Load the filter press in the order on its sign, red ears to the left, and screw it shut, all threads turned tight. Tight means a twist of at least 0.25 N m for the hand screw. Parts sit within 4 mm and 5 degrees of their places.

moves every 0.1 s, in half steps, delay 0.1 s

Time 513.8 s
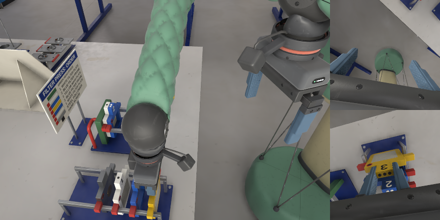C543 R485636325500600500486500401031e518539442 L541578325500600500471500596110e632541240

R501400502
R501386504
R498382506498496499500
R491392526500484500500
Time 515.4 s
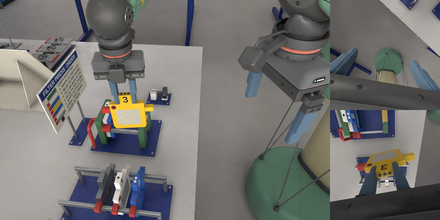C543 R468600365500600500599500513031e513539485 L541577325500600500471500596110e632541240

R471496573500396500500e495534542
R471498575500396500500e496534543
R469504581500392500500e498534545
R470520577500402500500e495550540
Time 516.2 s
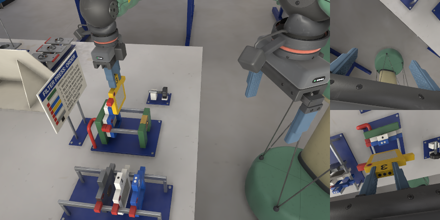C543 R455609394501600500516500599031e513554507 L541577325500600500471500596110e632541240

R504518501
hold
hold
R501496502
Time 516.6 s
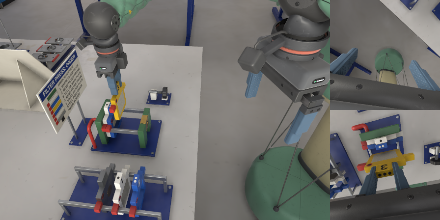C543 R455615394500600501514499599031e512556508 L541577325500600500471500596110e632541240

R499502502
R498516501
R495534503498498499500
R493556504
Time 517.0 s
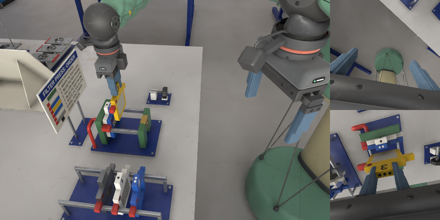C543 R455618394500600501514499599031e512558508 L541577325500600500471500596110e632541240

R491570504
R491570504
R491558504e492532477
R491540504
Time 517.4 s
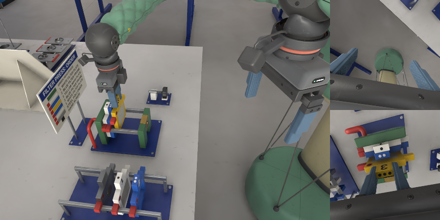C543 R453632395501600500513500599031e511565507 L541578325500600500471500596110e632542240

R493526504
R497512503
R499506502499500502519
hold
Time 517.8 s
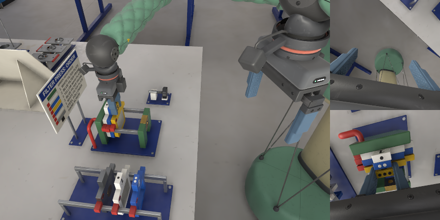C543 R451637395500600500513500599031e511567506 L541577325500600500471500596110e632542240

hold
R501500502
R503492503
R503476503
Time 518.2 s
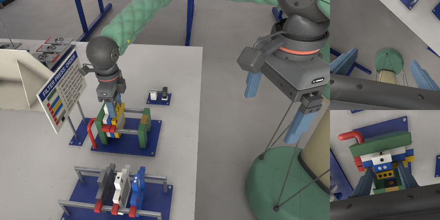C543 R451638395500600500513500599050e511567506 L540578325500600500471500596110e632542240

R504454499
R508432488
R513428468
R524444436
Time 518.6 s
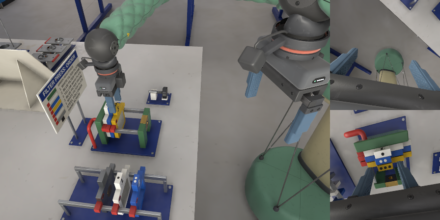C543 R452628393500600500513500599050e511562505 L541577325500600500471500596110e632542240

R533470410e487492413
R537488398e487496403
R537494396
R538498401
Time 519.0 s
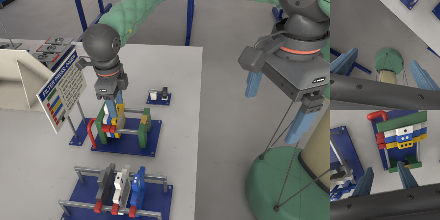C543 R457623377500600500513500599050e509559493 L541577325500600500471500596110e632541240

R538496401
R536496400
R536496400
R539498397
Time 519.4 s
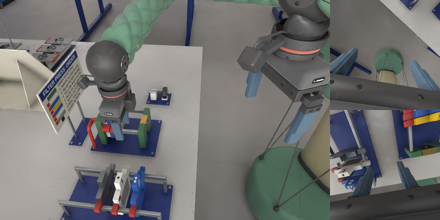C543 R465623353500600500513500599050e509560470 L541577325500600500471500596110e632541240

R538498399500500500500e511510387
R534500408e514510396
R531502419
R522508444
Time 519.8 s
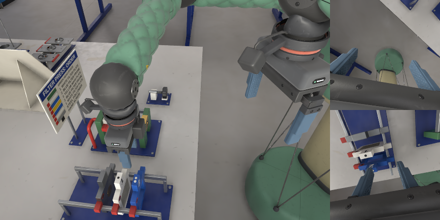C543 R472623335500600501513499599050e511560456 L541578324500600500471500596110e632541240

R513512468
hold
hold
R501496502
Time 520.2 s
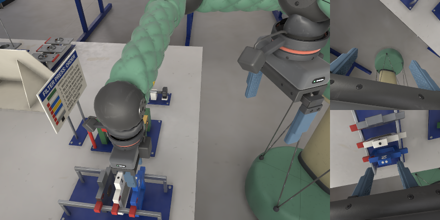C543 R475625326500600500513500599050e512561448 L541578325500600500471500596110e632541240

hold
hold
R501510502
R501526502
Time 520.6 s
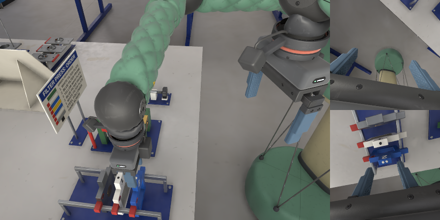C543 R475625326500600500513500599050e512561447 L541577325500600500471500596110e632541240

R503544503
R501548502
R501542502
R503528503
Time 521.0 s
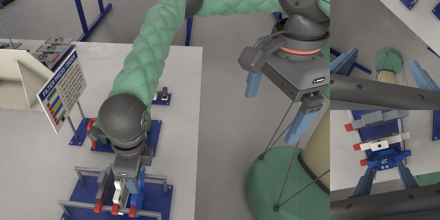C543 R475634326500600500513500599050e512566447 L541578325500600500471500596110e632541240

R504514501
hold
hold
R501496502500500500460
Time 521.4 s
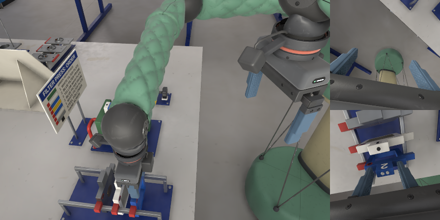C543 R475638326500600500513500599050e512568447 L541577325500600500471500596110e632541240

R501496504500500500460
R501496502500500500460
R501496502500500500460
hold
hold
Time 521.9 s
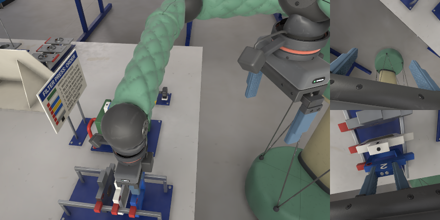C543 R475638326500600500513499599031e512568447 L541578325500600500471500596110e632541240

R501494502
R501478502
R501454502
R501422502
R503398505
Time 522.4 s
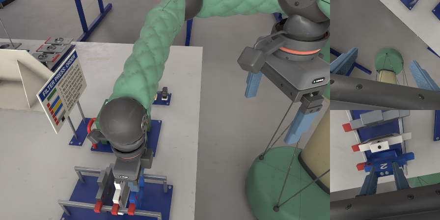C543 R475630326500600501513499599031e512564447 L541578325500600500471500596110e632541240

R501384511
R496386524
R488404553e501460527
R481430582e495472557
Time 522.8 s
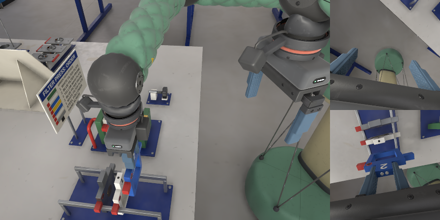C543 R474609330500600500513500599031e512553452 L541577325500600500471500596110e632541240

R477456606e491484578
R475480613
R474490617
R474496615
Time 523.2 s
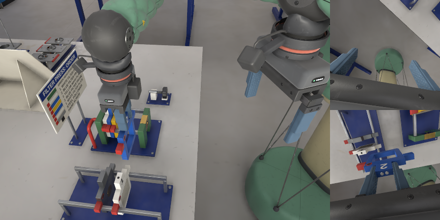C543 R469603352500600500513500599031e510550473 L541577325500600500471500596110e632541240

R473496619
R476498616
R474502617500502500500e505512586
R474510615e507516581
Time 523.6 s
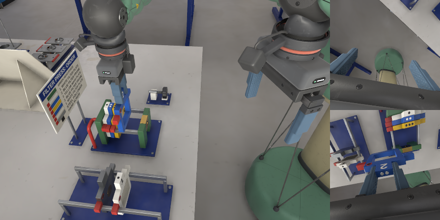C543 R463603376500600500513500599031e511551494 L541577325500600500471500596110e632541240

R477530604e507526572
R483550584e503538555
R488554551e500538529
R496542524e498528508
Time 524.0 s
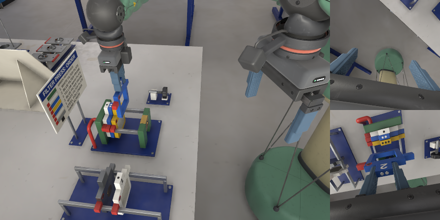C543 R459612393500600500514500599031e513555508 L541577325500600500471500596110e632541240

R500524506
hold
hold
hold
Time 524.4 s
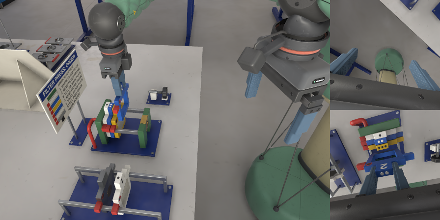C543 R459616394500600500514500599031e513557509 L541578325500600500471500596110e632541240

R501510504
R497530503
R495556505500498500500
R493570504
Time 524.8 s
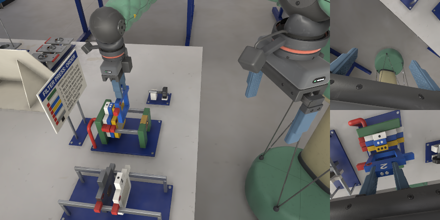C543 R458620394500600500514500599031e512558509 L541577325500600500471500596110e632541240

R493570504
R491560504
R493544502
R495530503
